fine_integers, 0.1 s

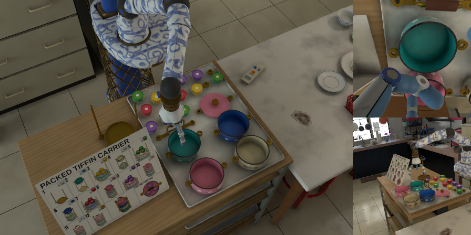R 606 -80 158, 0 0 -100, 46 89 0, 110, tips 0 27 97, 69 40 144, -71 41 144. Base. Camera 1308 -420 1419, -49 25 -84, 46 89 -1
60554,-8048,15787,7430,30503,-27,10973,0,2691,9746,6929,4004,14392,-7073,4079,14387,0,0,0

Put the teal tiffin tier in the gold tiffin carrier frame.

62139,-7961,10959,7785,30236,-20,11645,0,2678,9741,7429,4304,14392,-7573,4379,14288,-1,4,0
